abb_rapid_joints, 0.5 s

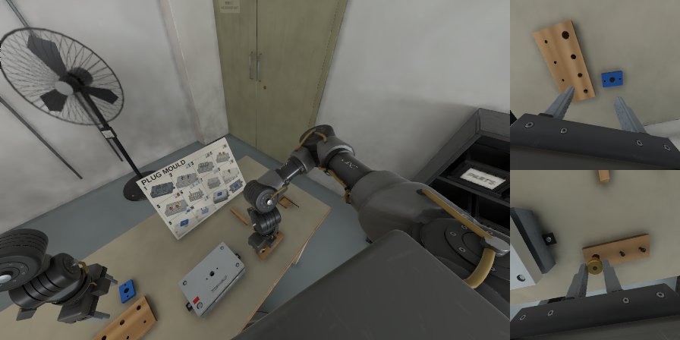R joints 78 26 -115 123 -69 -26 -15, 354 -189 65, 0 0 -100, 34 -94 0, 27. L joints 88 45 -114 121 -69 -14 64, 404 300 120, -1 0 -100, 99 -17 -1, 73. Torso joints 833. Base. Camera 123 -38 734, 65 -33 -69, -45 -89 0
T_ROB_R: MoveAbsJ [77.7,26.3,-115.2,122.8,-69.2,-25.8,-15.4], vmax, fine, tool0;
T_ROB_R: g_MoveTo 26.8;
T_ROB_L: MoveAbsJ [87.6,45.4,-114.2,121.4,-68.6,-14.3,64.0], vmax, fine, tool0;
T_ROB_L: g_MoveTo 73.3;
Set_torso [833.3];
Set_base [0.0,0.0,0.0];

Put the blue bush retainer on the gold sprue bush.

T_ROB_R: MoveAbsJ [89.1,8.3,-115.3,124.9,-69.3,-15.1,4.4], vmax, fine, tool0;
T_ROB_R: g_MoveTo 0.0;
T_ROB_L: MoveAbsJ [78.2,40.8,-113.8,102.6,-61.1,-15.5,71.3], vmax, fine, tool0;
Set_torso [835.0];
